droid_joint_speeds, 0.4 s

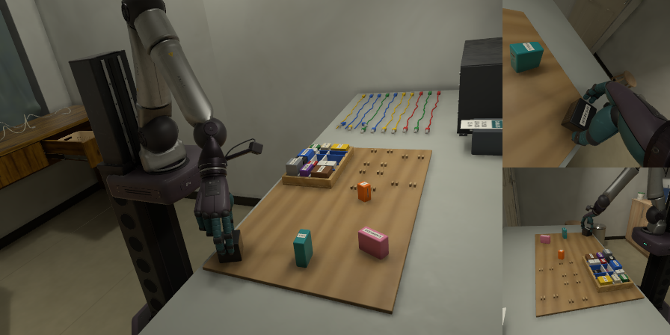R joints 20 18 -5 125 -73 23 107, 414 -226 837, 0 0 -100, 43 -90 0, 69, tips 15 5 125, 24 89 126, 6 89 125, -10 40 66, -21 39 60. Torso joints 578. Base. Camera 861 -785 1300, -49 77 -40, 87 47 -17

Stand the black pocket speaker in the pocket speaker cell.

[0.00, 0.00, 0.00, 0.00, 0.00, 0.00, 0.00, 0.59, 0.005, 0.030, 0.000, -0.006, -0.025, 0.000, -0.004, -0.019, -0.001, 0.000, 0.000, 0.000, 0.000, 0.000, 0.000, 0.000, 0.000, 0.000, 0.000]
